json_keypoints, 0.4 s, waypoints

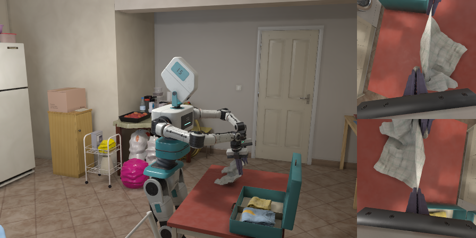R 537 -23 130, 15 18 -97, 98 7 17, 2. L 521 182 129, 22 -11 -97, -89 -44 -15, 3. Base. Camera 975 -1963 895, -41 89 -21, 91 42 0
{"right": {"points": [518.6, -44.9, 246.2, 526.2, -24.1, 127.8, 547.6, -22.6, 131.4]}, "left": {"points": [494.5, 195.1, 245.7, 510.2, 176.8, 127.6, 530.8, 186.9, 131.0]}, "base": [0.0, 0.0, 0.000]}

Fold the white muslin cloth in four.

{"right": {"points": [559.0, -43.2, 224.4, 572.5, -22.2, 106.6, 592.0, -20.7, 110.8]}, "left": {"points": [533.5, 197.7, 223.8, 556.4, 181.2, 106.7, 574.0, 190.0, 110.6]}}
